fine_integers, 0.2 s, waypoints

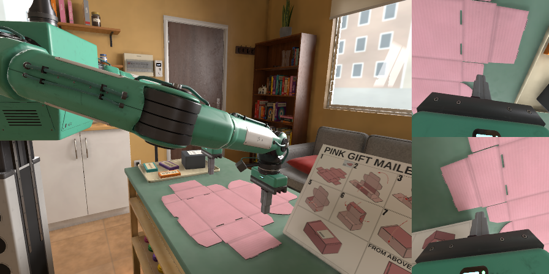R 715 -146 73, -2 -1 -100, -35 94 0, 0. L 582 191 73, 0 0 -100, -36 93 0, 0. Base. Camera 476 -792 436, 8 98 -21, 100 -8 1
71476,-14575,7339,5611,-30686,100,0,58220,19136,7306,5681,-30889,46,0,0,0,0

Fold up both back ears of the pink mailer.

71446,-14565,7358,5614,-30694,80,0,58444,21505,7705,5669,-30870,12,0,-10,-10,0
